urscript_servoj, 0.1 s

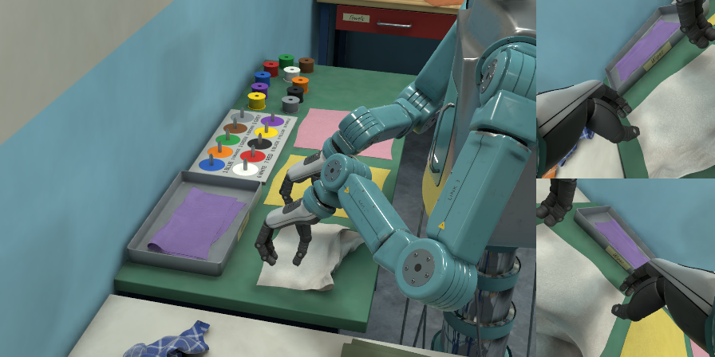R joints 26 12 -63 108 -10 -94 65, 386 -28 53, -1 -4 -100, 100 -7 -1, 29, tips 15 25 125, 21 69 125, 4 69 126. L joints 21 36 -53 120 3 -80 57, 397 155 54, 0 4 -100, -100 4 0, 29, tips 15 -24 125, 21 -68 125, 4 -69 125. Torso joints 390. Base. Camera 229 1361 917, 15 -86 -49, -98 -18 2
servoj([0.4499, 0.2120, -1.0970, 1.8884, -0.1667, -1.6467, 1.1338]) # right
rq_move(177) # right
set_thumb([0.015, 0.025, 0.125]) # right
set_index([0.021, 0.069, 0.125]) # right
set_middle([0.004, 0.069, 0.126]) # right
servoj([0.3652, 0.6208, -0.9169, 2.0936, 0.0553, -1.4043, 0.9885]) # left
rq_move(177) # left
set_thumb([0.015, -0.024, 0.125]) # left
set_index([0.021, -0.068, 0.125]) # left
set_middle([0.004, -0.069, 0.125]) # left
set_torso([0.390])
set_base([0.000, 0.000, 0.0000])

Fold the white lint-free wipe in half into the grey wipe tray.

servoj([0.4527, 0.2083, -1.0870, 1.8159, -0.1628, -1.5853, 1.1395]) # right
set_index([0.021, 0.069, 0.126]) # right
servoj([0.3735, 0.5950, -0.9170, 2.0094, 0.0527, -1.3491, 0.9842]) # left
rq_move(176) # left
set_thumb([0.016, -0.024, 0.124]) # left
